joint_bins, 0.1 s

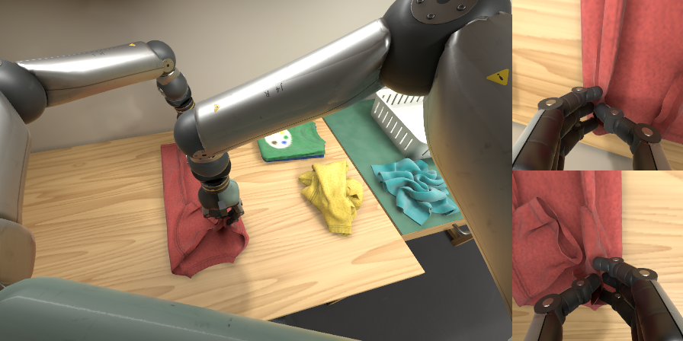R joints 113 -16 -114 97 -58 18 -95, 377 142 68, 0 -2 -100, 48 -88 2, 0, tips 0 -5 143, 23 3 145, 0 12 148, -23 5 144. L joints 95 41 -107 74 -66 9 63, 658 293 49, 15 -15 -98, -47 86 -20, 0, tips 0 6 143, 23 -3 145, 0 -11 147, -23 -5 145. Torso joints 660. Base. Head 10 52. Camera 129 16 600, 60 10 -79, 17 -99 0

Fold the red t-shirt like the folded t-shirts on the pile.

126 125 127 126 128 127 129 1 128 128 128 128 128 128 128 128 128 128 128 128 126 132 129 130 132 128 127 0 128 128 128 128 128 128 128 128 128 128 128 128 128 128 128 128 128 128
